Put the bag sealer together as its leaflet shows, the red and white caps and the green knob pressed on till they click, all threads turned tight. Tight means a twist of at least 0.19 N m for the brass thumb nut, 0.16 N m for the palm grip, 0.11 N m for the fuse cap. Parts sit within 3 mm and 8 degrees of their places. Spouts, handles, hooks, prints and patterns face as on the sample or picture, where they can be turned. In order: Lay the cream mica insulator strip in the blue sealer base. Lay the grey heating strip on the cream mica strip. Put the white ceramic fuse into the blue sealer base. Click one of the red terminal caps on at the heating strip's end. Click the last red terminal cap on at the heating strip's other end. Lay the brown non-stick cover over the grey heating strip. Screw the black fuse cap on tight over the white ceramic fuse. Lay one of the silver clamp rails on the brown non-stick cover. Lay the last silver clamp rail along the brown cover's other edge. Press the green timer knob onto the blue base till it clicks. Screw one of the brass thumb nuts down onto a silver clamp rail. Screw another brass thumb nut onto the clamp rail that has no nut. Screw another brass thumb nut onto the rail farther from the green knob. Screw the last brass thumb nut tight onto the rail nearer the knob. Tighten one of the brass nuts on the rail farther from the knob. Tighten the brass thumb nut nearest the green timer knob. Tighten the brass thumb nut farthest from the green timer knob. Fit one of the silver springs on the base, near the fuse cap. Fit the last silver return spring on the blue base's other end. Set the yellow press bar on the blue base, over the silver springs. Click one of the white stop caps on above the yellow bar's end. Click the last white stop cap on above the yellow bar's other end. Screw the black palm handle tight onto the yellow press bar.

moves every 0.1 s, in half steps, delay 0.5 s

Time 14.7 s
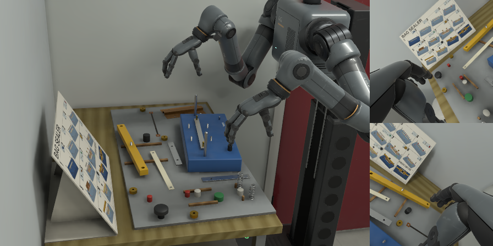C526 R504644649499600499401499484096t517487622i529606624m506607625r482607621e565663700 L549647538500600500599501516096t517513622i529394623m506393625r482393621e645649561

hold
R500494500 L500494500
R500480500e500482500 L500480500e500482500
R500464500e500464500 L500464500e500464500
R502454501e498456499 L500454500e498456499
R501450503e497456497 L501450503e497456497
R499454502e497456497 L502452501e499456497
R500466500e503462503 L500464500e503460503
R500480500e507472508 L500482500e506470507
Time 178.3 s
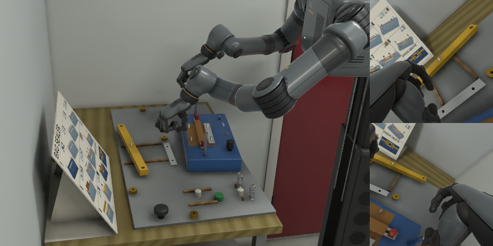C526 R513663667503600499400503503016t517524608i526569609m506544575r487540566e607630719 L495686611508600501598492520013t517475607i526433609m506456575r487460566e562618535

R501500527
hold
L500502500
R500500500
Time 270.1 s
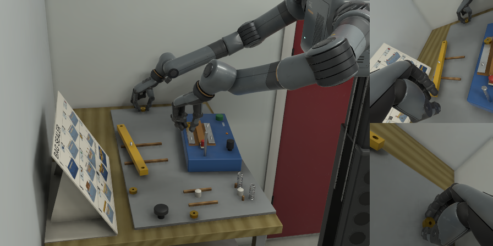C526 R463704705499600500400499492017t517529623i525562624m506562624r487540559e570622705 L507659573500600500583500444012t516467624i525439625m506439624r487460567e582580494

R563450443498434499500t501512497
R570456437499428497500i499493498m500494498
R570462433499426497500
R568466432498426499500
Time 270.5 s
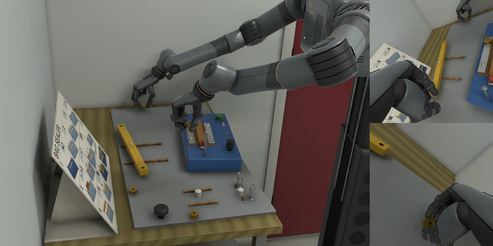C526 R464699703499600500401499484017t517529623i525562624m506562624r487542557e572621708 L507659573500600500583500444012t516467624i525439625m506439624r487460567e582580494

R570470433498426499500
R572472434499426497500
R572474434499426497500
R571476431499426497500
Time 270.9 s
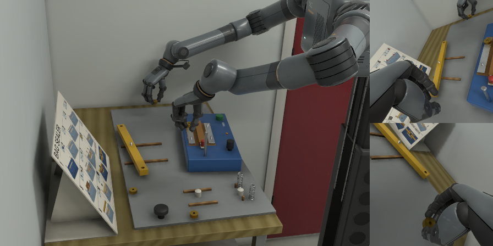C526 R478688691499600501421499439016t517530623i525562625m506562624r486543556e579614721 L507659573500600500583500444012t516467624i525439625m506439624r487460567e582580494

R571480431501428498500
R572484429500428500500
R572486429498426499500
R574492428499426497500e471502478
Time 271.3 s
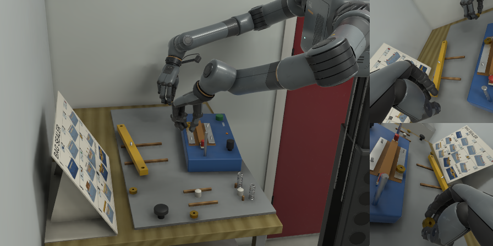C526 R493682676499600500465500406016t516529623i525562624m506562624r486543556e582610724 L507659573500600500583500444012t516467624i525439625m506439624r487460567e582580494

R574500428501428498500
R570508433501430498500
R554520448501444498500
R535528466500460500500
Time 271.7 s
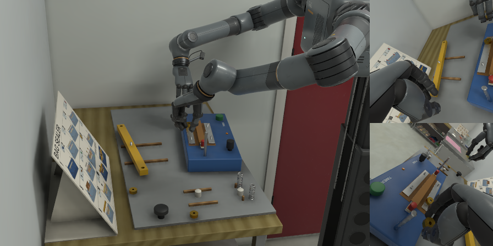C526 R509678661498600500519501402016t516529623i525562624m506562624r486543556e580610723 L507659573500600500583500444012t516467624i525439625m506439624r487460567e582580494

R518520484498480499500 L500500500
R504506495499494497500
R500500500
hold
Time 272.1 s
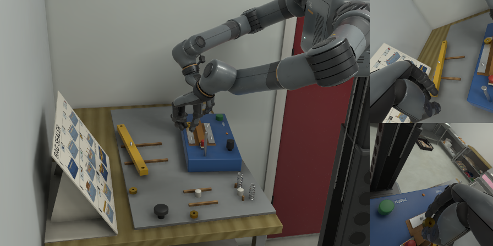C526 R526680645499600500569501428016t516529623i525562624m506562624r486543556e572613716 L507659573500600500583500444012t516467624i525439625m506439624r487460567e582580494

hold
R501508498
R503514499
R503516499501500498500
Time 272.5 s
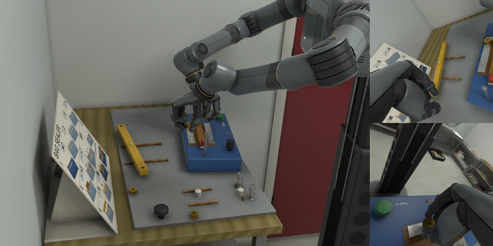C526 R528683643499600500576500435016t516529623i525562624m506562624r486543556e571614713 L507659573500600500583500444012t516467624i525439625m506439624r487460567e582580494

R500514500
R500510500
R500508500
R500508500
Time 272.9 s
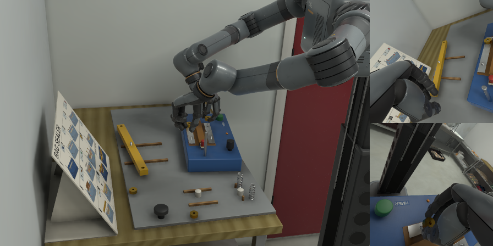C526 R528684643500600500576500435016t516529623i525562624m506562624r486543556e571615713 L507659573500600500583500444012t516467624i525439625m506439624r487460567e582580494

R500508500
hold
hold
hold
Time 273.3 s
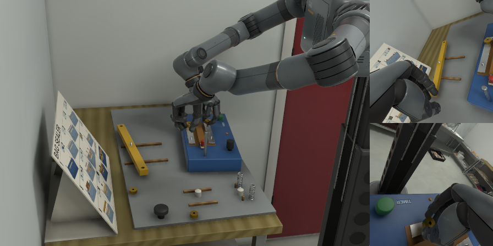C526 R528687643500600500576500435016t516529623i525562624m506562624r486543556e571616712 L507659573500600500583500444012t516467624i525439625m506439624r487460567e582580494

R502502501499504502500
R502506501499514502500
R503504499501548503500t502513497
R503504499501584503500
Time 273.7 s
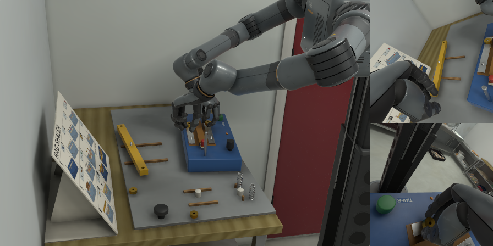C526 R528688643500600500576500435016t516529623i525562624m506562624r486543556e571616711 L507659573500600500583500444012t516467624i525439625m506439624r487460567e582580494

R503504499500602500500
R500502500498604499500
R500504500497604501500
R501504498499604502500
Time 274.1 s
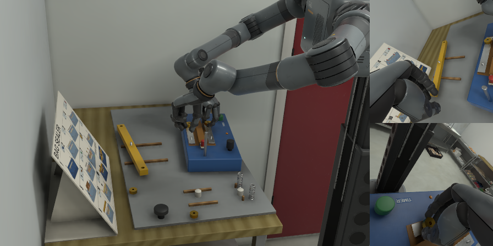C526 R528688643499600500569501428016t516529623i525562624m506561624r486543556e572617713 L507659573500600500583500444012t516467624i525439625m506439624r487460567e582580494

R501502498498604499500
R501502498497604501500e609578464
R501502498499604502500
R501502498499606502500
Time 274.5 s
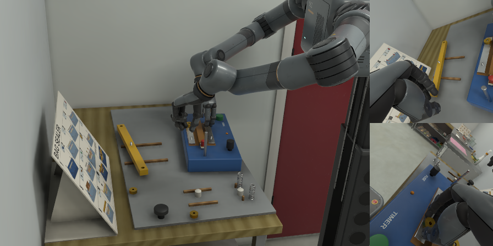C526 R528688643499600501502501400016t516529623i525562624m506561624r486543556e587617723 L507659573500600500583500444012t516467624i525439625m506439624r487460567e582580494

R499502497500604500500
R498502499502604501500
R500502500502604501500t504513496
R500502500500604500500e519534377
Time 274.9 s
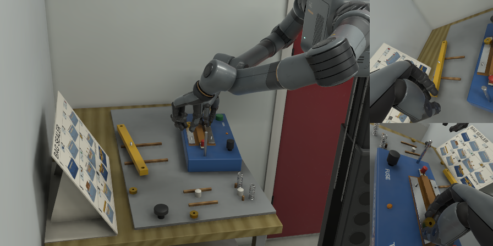C526 R528688642500600499431499427016t516529624i525561624m506561624r486543556e607627722 L507659573500600500583500444012t516467624i525439625m506439624r487460567e582580494

R500502500500604500500e473520420
R500502500502606501500e432512456
R498502499502604501500e422510454
R497502501500598500500e442506430
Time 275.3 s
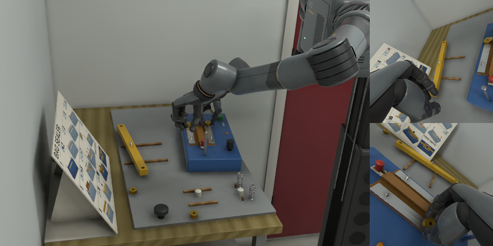C526 R528688642500600499400499497016t516529624i525562624m506562624r486543556e626645698 L507659573500600500583500444012t516467624i525439625m506439624r487460567e582580494

R500500500501562498500
R501500498
hold
R500500500500500500500
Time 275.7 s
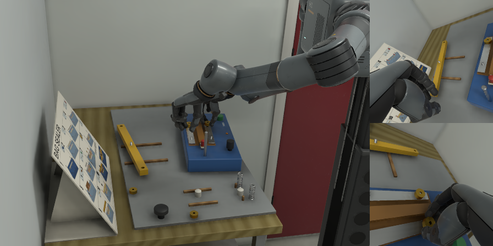C526 R528688643499600499427500569016t517530623i525562624m506561624r486543556e622650680 L507659573500600500583500444012t516467624i525439625m506439624r487460567e582580494

Rt501509498i500495499m500496499
R501498498500496500500t500503500i500498500m500499500
R501494498500486500500t500499500i500501500m500501500
R500496500500450500500t500499500m500501500
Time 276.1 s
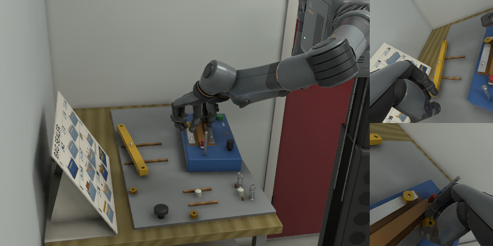C526 R527688643499600499457500590016t517530623i525562624m506561624r486543556e614651670 L507659573500600500583500444012t516467624i525439625m506439624r487460567e582580494

R502496501500412500500t500498499i500501499m500502499
R502498501500394500500t500498500i500502500e522476626
R502500501500390500500t500497500i500503500m500503499
R502500501498390499500m500502500e498448631
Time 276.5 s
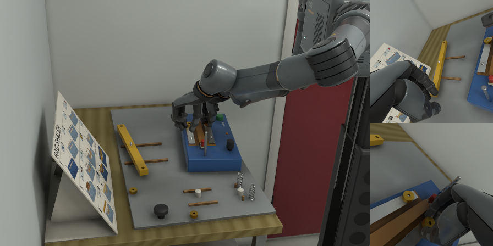C526 R527688643499600500453500588018t517529624i525563625m506563625r486543556e614651671 L507659573500600500583500444012t516467624i525439625m506439624r487460567e582580494

R500500500498392499500t500499500
R500500500498392499500i500502500m500502500r500499503e459418615
R500498500498390499500r500498506
R499498502498392499500m500502500r500498508
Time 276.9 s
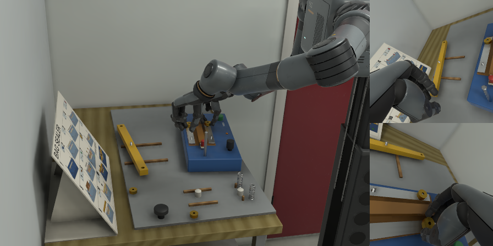C526 R528688642499600500410499543022t517527623i525565624m506564624r486543556e618648688 L507659573500600500583500444012t516467624i525439625m506439624r487460567e582580494

R499500502498398499500t499500500r500499506
R497498503498406499500r500500504
R496498505498414499500r500500503
R496498505500418500500
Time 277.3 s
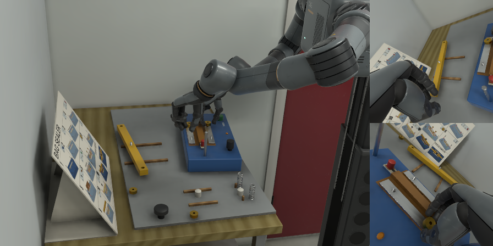C526 R528688642500600500408500462025t518525623i525567624m506567624r487542558e614635715 L507659573500600500583500444012t516467624i525439625m506439624r487460567e582580494

R497498503501416498500
R497496501501412498500
R499496497499404497500
R499498497499396497500
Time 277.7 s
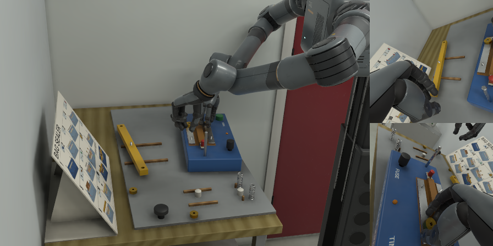C526 R529688643499600500466500406027t517525623i525568624m506568624r487540566e588607730 L507659573500600500583500444012t516467624i525439625m506439624r487460567e582580494

R497496497501392498500
R497496497501390498500
R499498497501390498500
R499498497503390499500
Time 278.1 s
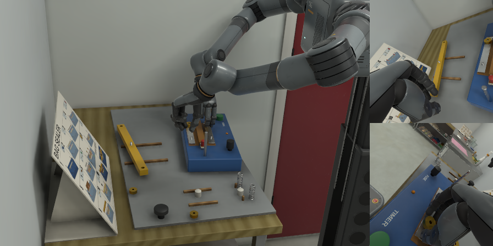C526 R528688643498600501522501402027t517525623i525568624m506568624r487540567e577602726 L507659573500600500583500444012t516467624i525439625m506439624r487460567e582580494

R498498499503390499500e453494430
R498500499502390501500
R498500499502390501500
R501500498504392502500e475486458
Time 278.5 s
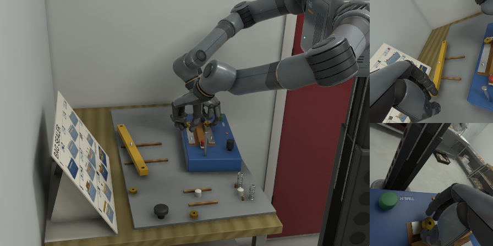C526 R528688643498600499586501449027t517525623i525568624m506568624r487540567e564605712 L507659573500600500583500444012t516467624i525439625m506439624r487460567e582580494

R501502498504390502500
R499502497502392501500e474462471
R499500497503428499500
R500498500502472501500
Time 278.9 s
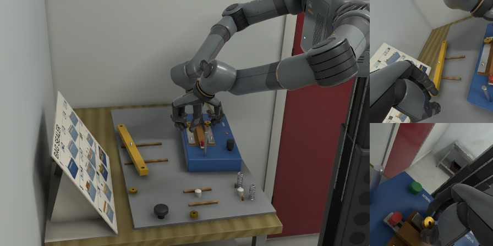C526 R528688643499600498592502539026t517525623i525568624m506568624r487540567e553604696 L507659573500600500583500444012t516467624i525439625m506439624r487460567e582580494

R500500500
hold
Rt500501500i500499500m500499500
R500500500500502500500t500504500i500496500m500496500
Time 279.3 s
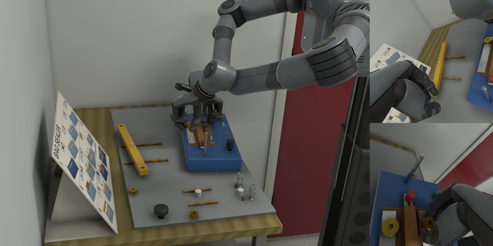C526 R528688643500600499543501590026t517525623i525568624m506568624r487540567e548598691 L507659573500600500583500444012t516467624i525439625m506439624r487460567e582580494

R500500500500504500500
R500500500500504500500t500504500i500496500m500496500
R500500500500508500500t500501500i500497500m500497500
R500500500500540500500t501503500i500498500m500499500r500500499
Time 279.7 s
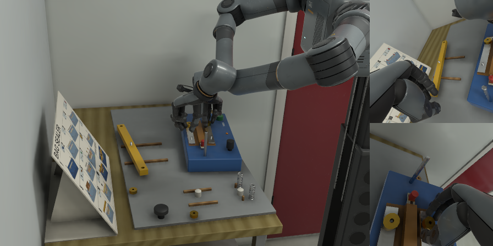C526 R528689643499600499541501591026t517525623i525568624m506568624r487540567e548598691 L507659573500600500583500444012t516467624i525439625m506439624r487460567e582580494

R500500500500580500500t501508498i500496499m500498499r500500497e506512507
R500500500500600500500t502512497i500495498m500496498
R499500502500604500500r500500497
R501500503498604499500t502512497i499493498m500494498r500500497
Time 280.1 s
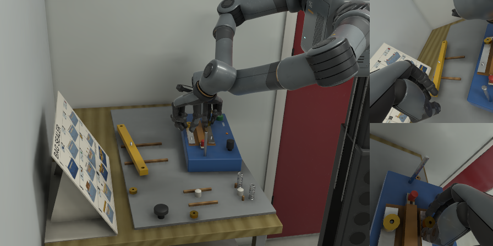C526 R528689643499600499544501590020t517528623i525565625m506564624r487540567e548598691 L507659573500600500583500444012t516467624i525439625m506439624r487460567e582580494

R501500503498604499500r500500497e526504549
R501500503500604500500i499492498r500500497
R501500503500606500500m500496499r500500497
R504500502498606499500e547496572
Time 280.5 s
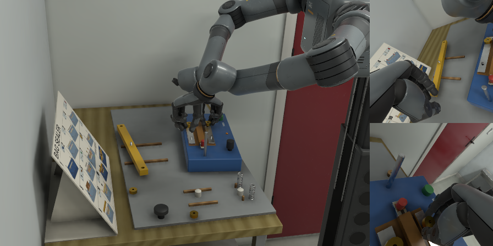C526 R528689643498600500587501549017t516530623i525564625m506563624r487540564e550601693 L507659573500600500583500444012t516467624i525439625m506439624r487460567e582580494

R504500502497604501500t502512497r500501497
R504500502499604502500
R502500501500604500500e559482564
R502500501499596502500r500501499
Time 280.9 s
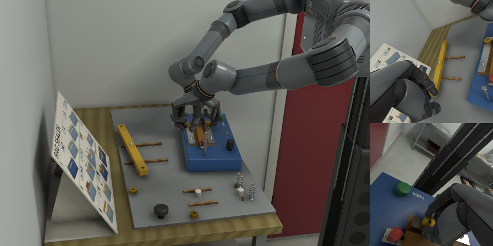C526 R528689643499600501596501472017t516530623i525564624m506562624r487540561e555602703 L507659573500600500583500444012t516467624i525439625m506439624r487460567e582580494

R502500501499588502500
R503500499499584502500e558504537
R503500499499580502500e568532529
R505500498499576502500
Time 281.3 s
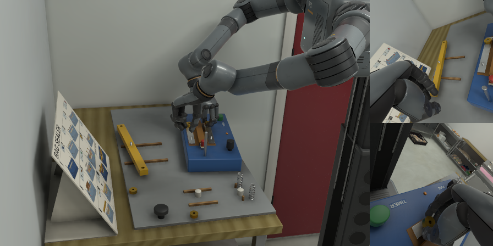C526 R528689643499600501546501411017t516530623i525564624m506562624r487541557e567601718 L507659573500600500583500444012t516467624i525439625m506439624r487460567e582580494

R504500495498580504500
R504500495498588504500
R504500495499596502500
R502500496501602503500
